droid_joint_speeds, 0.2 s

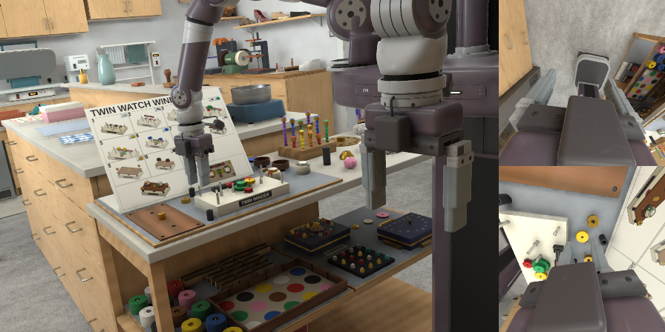R joints 57 56 19 85 0 20 -73, 290 -542 66, 0 0 -100, 27 -96 0, 34. L joints -2 20 33 103 0 24 2, 405 175 195, 0 0 -100, 0 -100 0, 94. Torso joints 791. Base. Camera 842 469 401, -56 -79 -26, -79 60 -10

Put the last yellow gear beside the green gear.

[0.00, 0.14, 0.00, -0.11, 0.00, -0.03, 0.00, 0.64, 0.00, 0.00, 0.00, 0.00, 0.00, 0.00, 0.00, 0.00, 0.000, 0.000, 0.000, 0.00]
